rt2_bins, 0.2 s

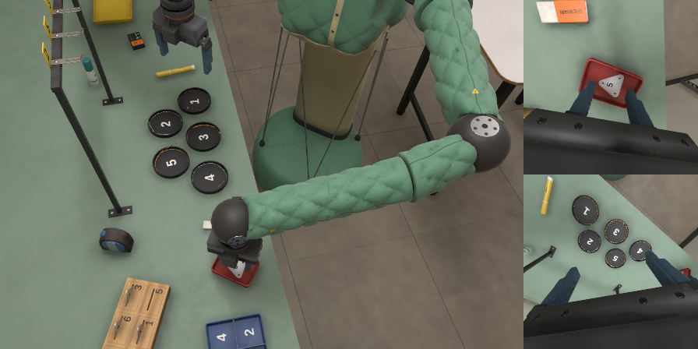R 621 -164 1139, 0 0 -100, 0 100 0, 110. L 912 138 889, 0 0 -100, -21 98 0, 50. Camera 1231 341 1853, -49 -23 -84, -48 88 4

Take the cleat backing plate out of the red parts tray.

0 128 128 128 128 128 128 0 129 128 115 128 128 128 139
